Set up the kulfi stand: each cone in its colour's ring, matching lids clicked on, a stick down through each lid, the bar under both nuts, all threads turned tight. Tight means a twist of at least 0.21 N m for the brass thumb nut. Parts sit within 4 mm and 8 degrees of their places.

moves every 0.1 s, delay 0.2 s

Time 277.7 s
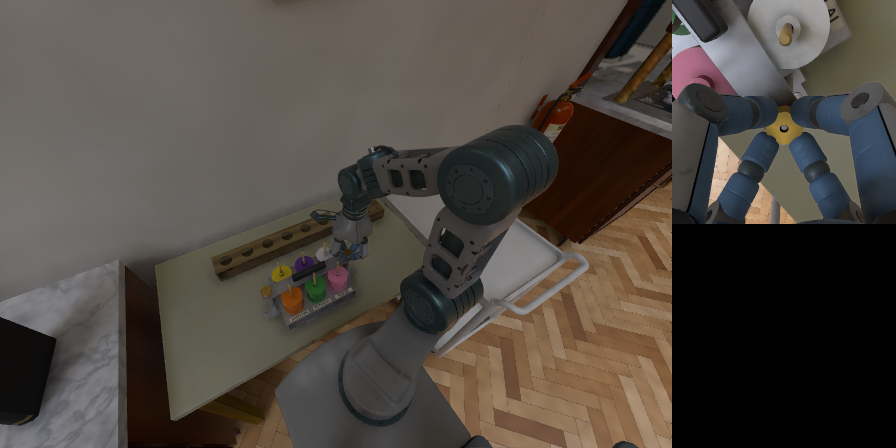C549 R509654358494600497585506553020t500481657i520500657m500519657r481500657e547547312

R499502499497546498500i475499486r526499484
R500502499497543498500
R500502499498527499500
hold
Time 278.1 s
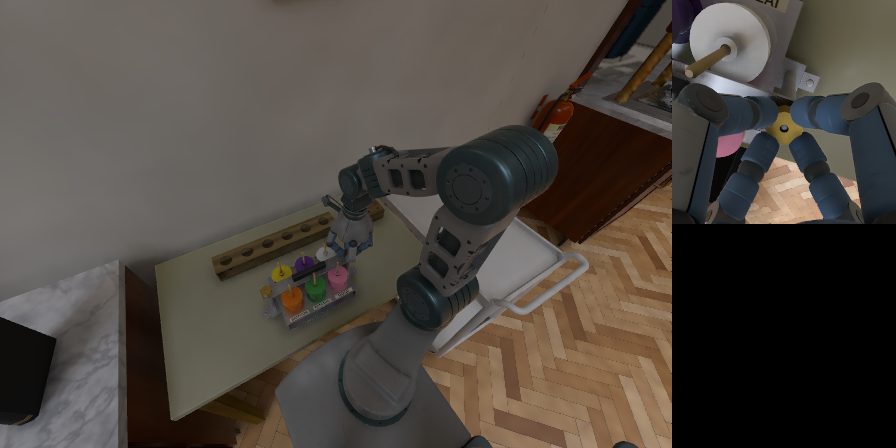C549 R509654358495600497599505488020t500481657i520500657m500519657r481500657e546547311

R500502499500503500500
hold
hold
R500502499499510499500
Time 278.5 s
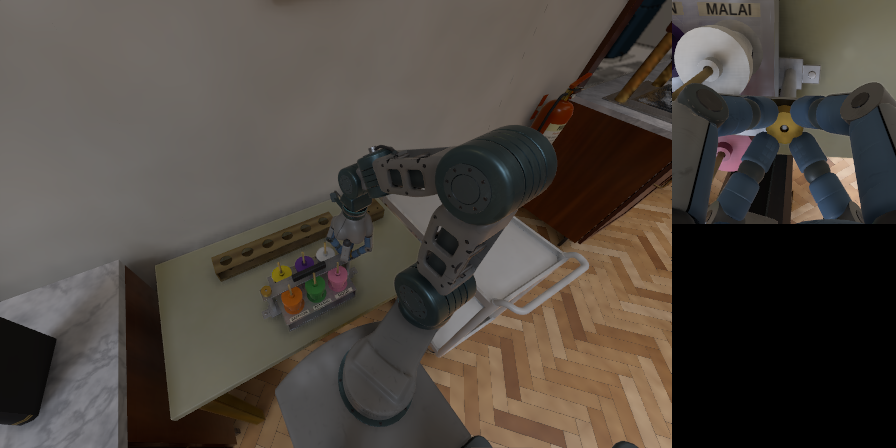C549 R509653358494600498596505473020t500481657i520500657m500520657r481500657e546547311

R500502499498517499500
R500502499499514500500
hold
hold
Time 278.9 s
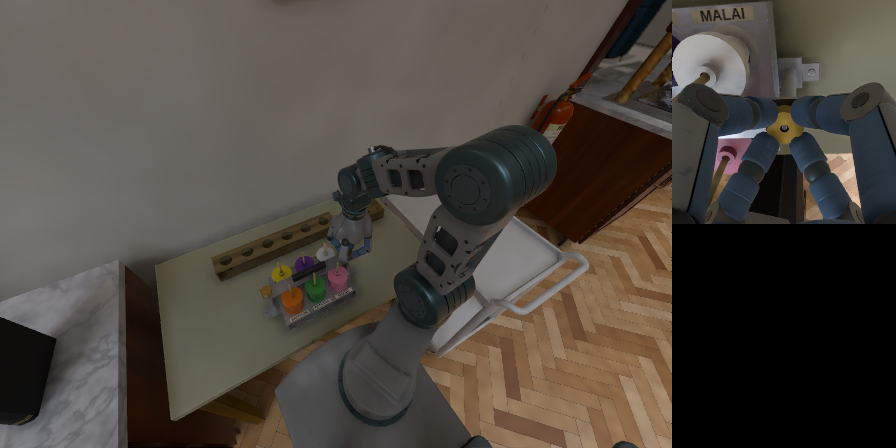C549 R509653358495600497592504461020t500481657i520500657m500520658r481500657e546547311

R500503499499502499500
hold
R500502499t500512494i481500490m500479488r520500489
R500499499t500504498i493500497m500492497r507500497
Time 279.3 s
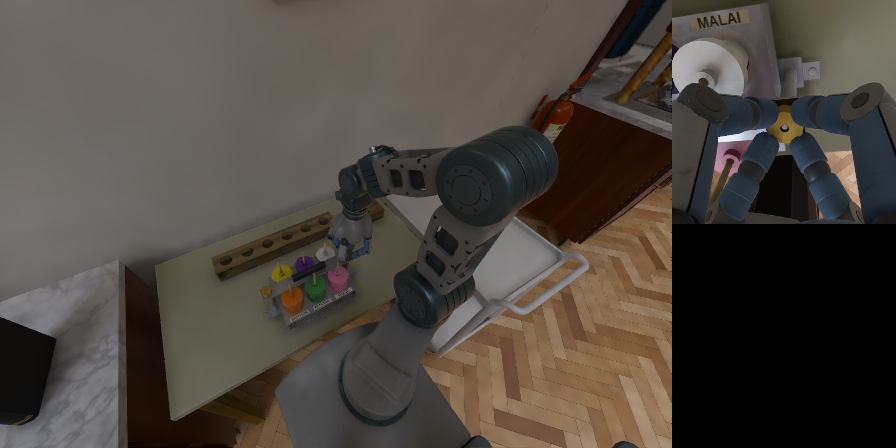C549 R509653358494600497591504459020t500481656i520500657m500520658r481500657e546547311

R500496499t500499500i501500500m500501500r499500500
R500496499t500497500i503500500m500503500r497500500
R500498499t500494500i505500499m500505499r494500500
Rt500495500
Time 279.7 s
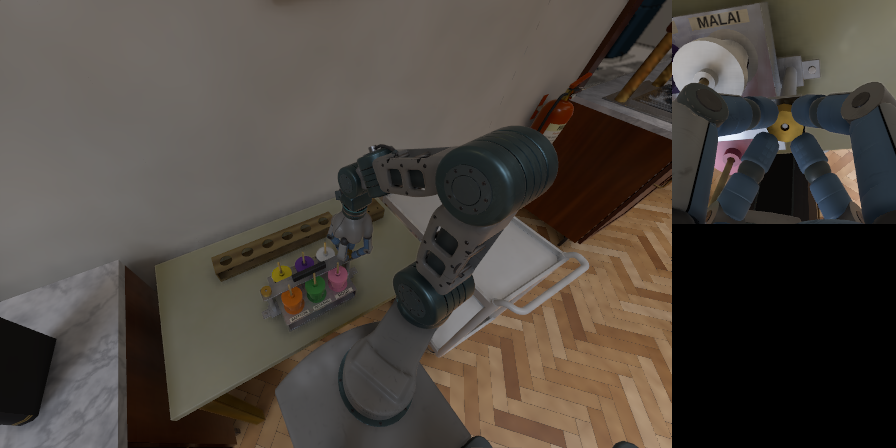C549 R509652358495600497591504458021t500481656i522500657m500521658r481500657e547547310

Ri503500500m500503500
R500498500t500494500i505500500m500507500r493500500
R500487500t500482501i517500501m500518500r482500500
R500475501t500481501i518500501m500518500r481500500
